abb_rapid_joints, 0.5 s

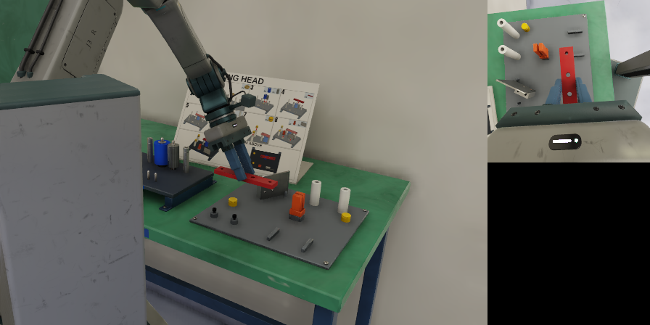R joints 64 28 -4 110 -38 50 -62, 146 -477 117, -46 -19 -87, -37 93 0, 27. Torso joints 532. Base. Camera -563 118 497, 72 -60 -36, -62 -78 5
MoveAbsJ [63.6,27.7,-3.7,109.7,-37.8,50.0,-61.8], vmax, fine, tool0;
g_MoveTo 27.0;
Set_torso [531.9];
Set_base [0.0,0.0,0.0];

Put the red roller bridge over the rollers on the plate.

MoveAbsJ [54.1,30.6,0.6,99.8,-33.1,62.2,-56.0], vmax, fine, tool0;
g_MoveTo 17.2;
Set_base [0.1,0.0,0.0];
